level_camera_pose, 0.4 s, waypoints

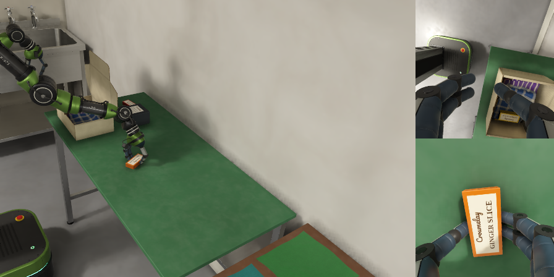R -253 1052 1484, 0 100 0, -89 0 45, 40, tips 0 -28 145, 12 28 146, -12 28 146. L -833 817 1865, -1 100 -1, 75 1 66, 27, tips 0 22 145, 12 -22 146, -12 -22 147. Base. Camera 1071, 4 52 85, 100 -9 0
R437763621500600500411500545040t500500500i500500500m500500500 L292704716499600499575501566027t500500500i500500500m500500500 B500500500

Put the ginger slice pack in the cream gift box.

R432749622500600500411500545025t500511497i500491497m500489498 Lt500501500m500499500
